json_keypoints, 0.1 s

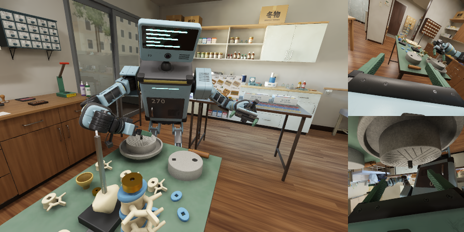R 495 -98 119, -67 56 -49, -59 -80 -11, 110. L 388 431 165, 81 -58 -5, -57 -81 17, 110. Base. Camera 1183 54 449, -94 1 -33, -1 100 4
{"right": {"points": [575.4, -165.7, 177.9, 533.8, -46.7, 125.9, 456.9, -150.0, 112.2]}, "left": {"points": [290.7, 501.2, 170.8, 351.2, 378.9, 175.6, 424.9, 483.7, 153.6]}, "base": [0.0, 0.0, 0.000]}

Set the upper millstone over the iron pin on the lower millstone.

{"right": {"points": [585.7, -153.6, 188.7, 537.2, -37.2, 136.6, 474.0, -147.7, 110.5]}, "left": {"points": [334.4, 489.6, 161.6, 374.9, 359.6, 171.2, 464.4, 450.7, 147.2]}}
